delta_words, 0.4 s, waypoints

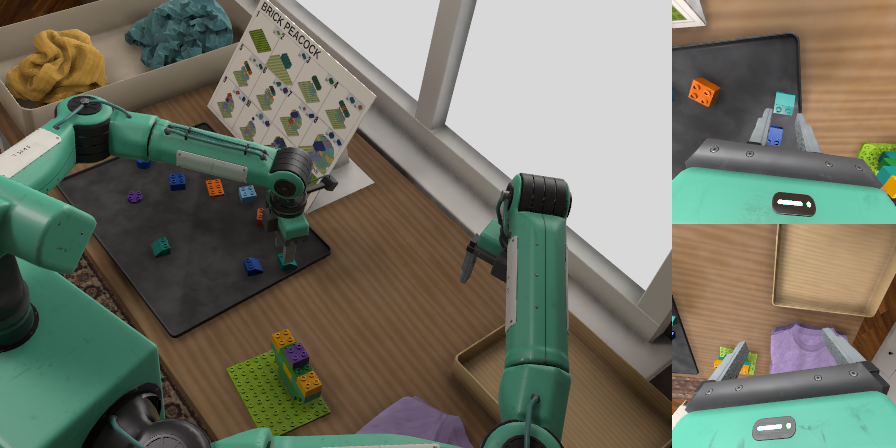R 352 947 765, 0 100 0, 81 0 -58, 110. L 13 1170 1026, 0 100 1, 39 1 -92, 34. Camera 1225, 7 73 68, 100 -10 0

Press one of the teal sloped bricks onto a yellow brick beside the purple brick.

R right 0 tipaway 0 L left 1 down 19 away 1 tipaway 0
